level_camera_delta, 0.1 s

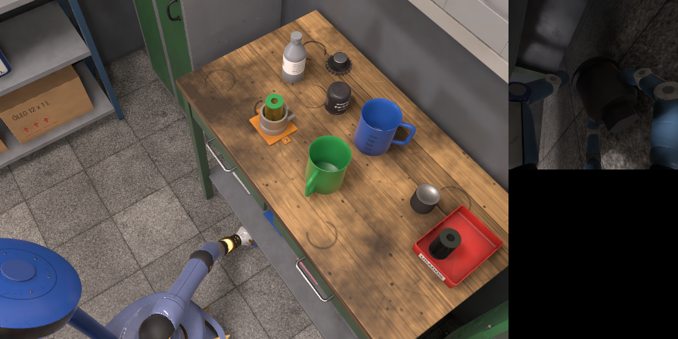R 30 2114 891, 76 34 56, -27 94 -20, 75, tips 0 -42 146, 41 23 147, -41 24 147. Base. Camera 2178, 0 87 49, 100 0 0

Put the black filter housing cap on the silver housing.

R487490491500500500485t500501501i487496498m513498498
